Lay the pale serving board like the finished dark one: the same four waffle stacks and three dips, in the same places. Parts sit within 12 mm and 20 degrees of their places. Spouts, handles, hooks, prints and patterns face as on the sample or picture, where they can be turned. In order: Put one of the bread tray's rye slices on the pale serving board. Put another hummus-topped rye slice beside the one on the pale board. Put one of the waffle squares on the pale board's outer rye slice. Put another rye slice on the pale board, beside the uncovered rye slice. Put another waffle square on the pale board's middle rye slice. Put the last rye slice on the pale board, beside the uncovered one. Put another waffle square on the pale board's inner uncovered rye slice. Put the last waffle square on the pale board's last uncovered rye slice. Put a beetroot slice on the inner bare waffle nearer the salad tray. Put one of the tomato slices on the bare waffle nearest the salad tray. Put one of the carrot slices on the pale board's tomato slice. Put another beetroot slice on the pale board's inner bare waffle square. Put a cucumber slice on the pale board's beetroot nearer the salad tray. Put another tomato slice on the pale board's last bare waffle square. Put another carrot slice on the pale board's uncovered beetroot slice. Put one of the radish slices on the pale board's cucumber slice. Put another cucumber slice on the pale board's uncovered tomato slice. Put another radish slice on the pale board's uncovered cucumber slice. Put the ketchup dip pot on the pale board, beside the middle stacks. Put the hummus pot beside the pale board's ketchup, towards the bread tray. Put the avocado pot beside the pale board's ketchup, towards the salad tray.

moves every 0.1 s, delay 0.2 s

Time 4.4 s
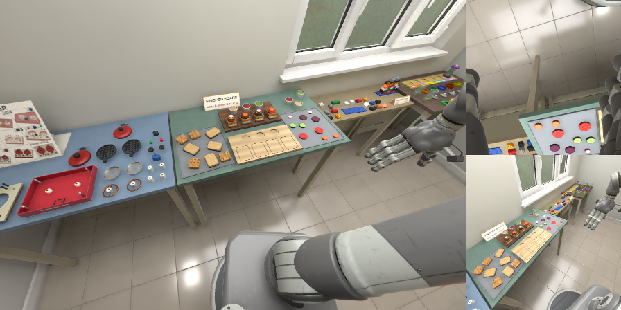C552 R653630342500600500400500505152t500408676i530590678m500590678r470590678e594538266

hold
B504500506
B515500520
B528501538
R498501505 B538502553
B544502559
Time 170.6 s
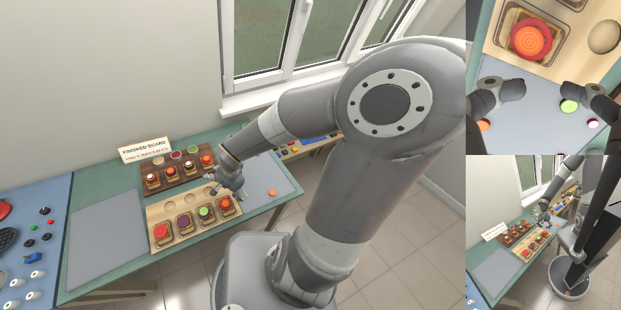C552 R498671334497600503425496566037t500469658i530625657m500529660r470625657e542525288

R549500510500481500500
R549501507500482499500
R548503506500482499500
R547508505500482499500
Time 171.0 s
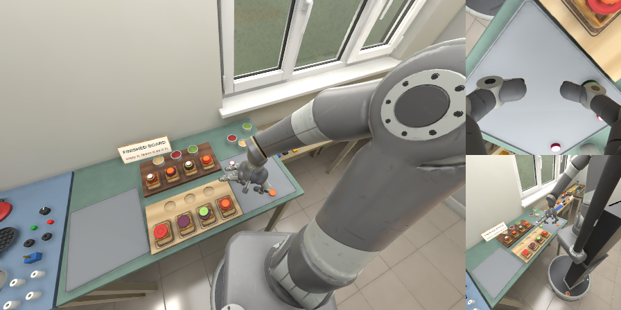C552 R519671339495600502409495542037t500469658i530625657m500529660r470625657e550524284

R546514504500482499500
R538521502501484499500
R528526501501489499500
R515523500500494499500
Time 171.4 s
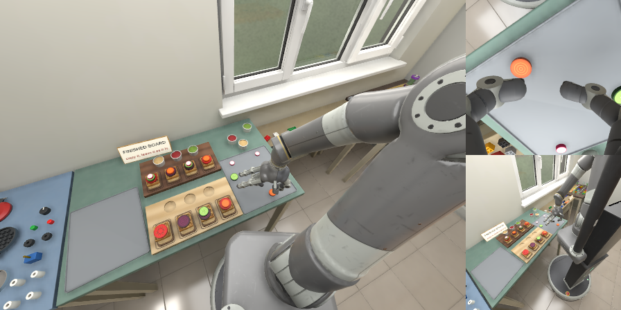C552 R540676341495600500401495516037t500469658i530625657m500529660r470625657e561527284

R506516501500497499500
R501508500
hold
R499500500
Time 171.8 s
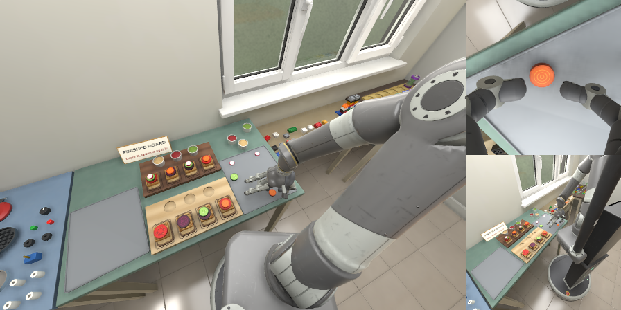C552 R546684340495600500400495507037t500469658i530625657m500529660r470625657e570532291

hold
R500501500
R500506500
R500511500
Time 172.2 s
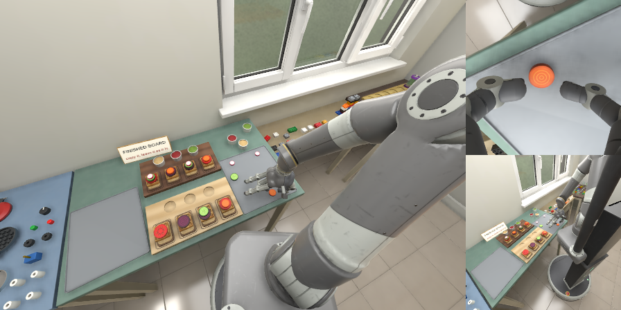C552 R546685341496600500400496507037t500469658i530625657m500529660r470625657e569532292

R499513500
R500511500
R500507500
R500502500
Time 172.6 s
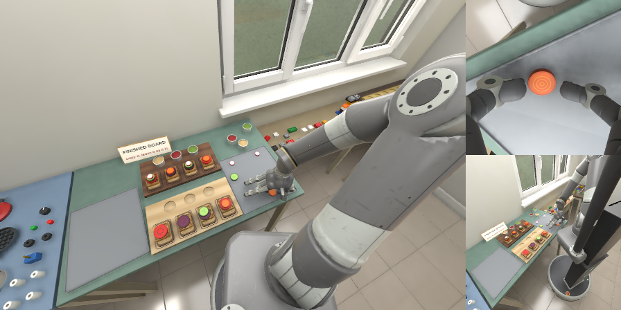C552 R546690340496600500400496507037t500469658i530625657m500529660r470625657e570534298

hold
hold
Rt500502500m500498500
Rt500505500m500495500
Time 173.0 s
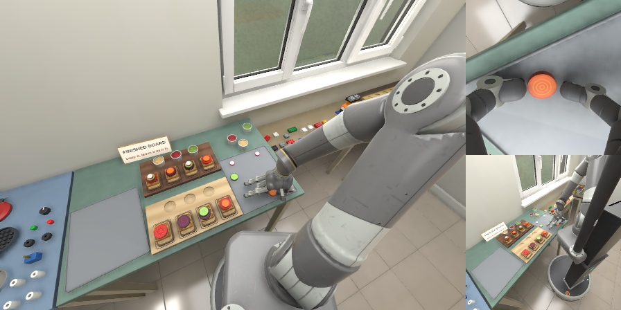C552 R546690341496600500400496507037t500469658i530625657m500529660r470625657e570535298

hold
Rt500504500m500495500
Rt500503500m500495500
Rt500503500
Rt500498500m500499500
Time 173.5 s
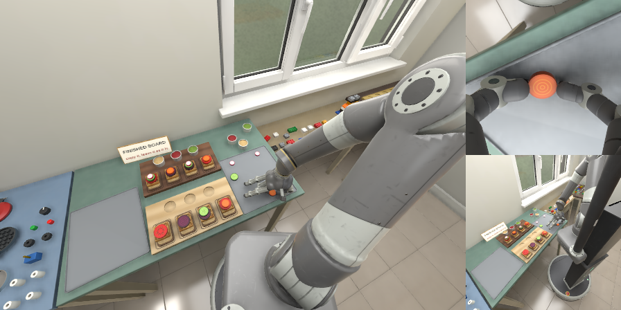C552 R546690341496600500400496507028t500473658i530625657m500524660r470625657e570535298

Rt500500499i500496504m500497499r500496503
Ri500493506r500494505
Rt500502499i500493506m500496499r500493506
Ri500495504r500493506
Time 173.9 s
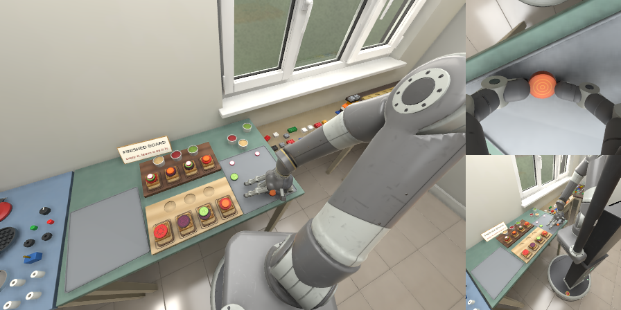C552 R546690341496600500400496507027t500473658i530624657m500523660r470624657e570535298

Rt500503499i500495504r500492506
Ri500495504r500495504
Rr500497502
R500499500r500497502
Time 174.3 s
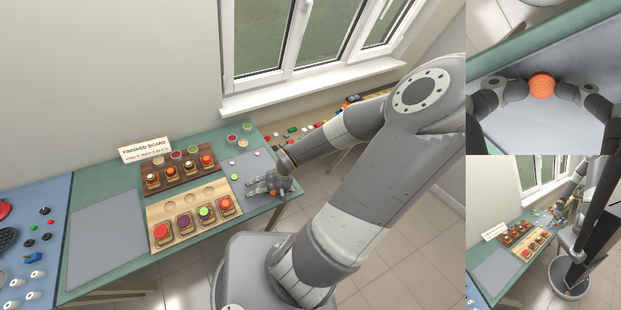C552 R546690341496600500400496507026t500472658i530617663m500522660r470616664e570535298

R500497500t500502499r500498501
R500493500
R499489500
R494480500r500499500e497491482
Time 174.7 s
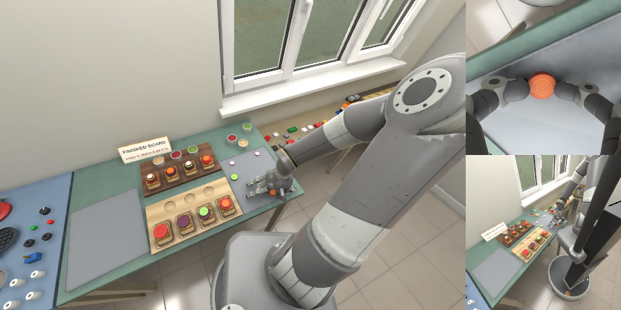C552 R546690341496600500400496507026t500473658i530613666m500522661r470611667e570534297

R488472499500501500500e490487475
R475470498e481485477
R461473497500502500500e475487483
R453480496499503500500e474491490
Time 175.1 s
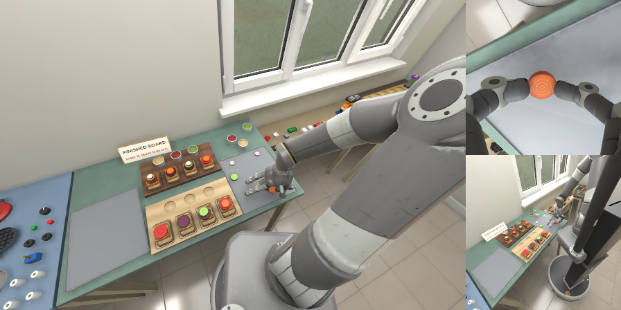C552 R542680340496600501400496508026t500473658i530613666m500522661r470610668e565528287

R449487493e476495497
R447492491500502501500e479497502
R447495489500503501500
R448497487500503501500
